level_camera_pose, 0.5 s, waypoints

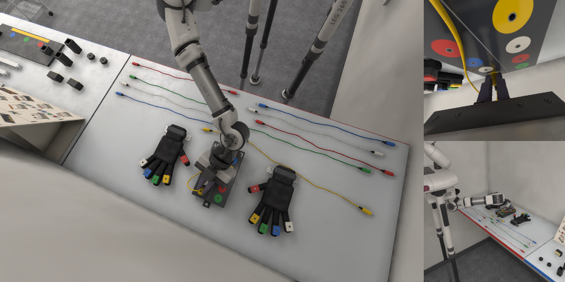R -76 631 32, -46 69 -56, 79 2 -62, 11. Base. Camera 1534, -7 95 29, 100 7 0
R481658258454569444579502438011 B500500500

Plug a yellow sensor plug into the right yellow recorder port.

R481658258455570445579502438021
